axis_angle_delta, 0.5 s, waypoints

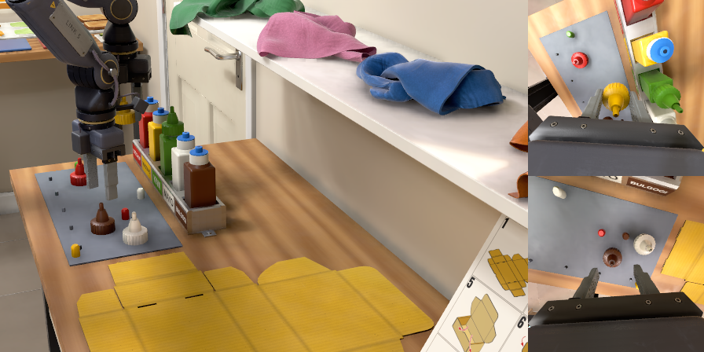R 407 -120 95, 0 0 -100, 30 -95 0, 60. L 499 69 169, 0 0 -100, 92 -39 0, 43. Base. Camera 160 -1517 678, 35 86 -37, 93 -38 0

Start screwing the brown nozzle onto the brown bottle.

right position: -0.2 0.7 -1.2; rotation: 0.01 0.03 1.00 2.5
left position: 8.6 4.6 1.5; rotation: 0.00 -0.02 1.00 24.4; gripper: 3.4
base: 0.0 0.0 0.0
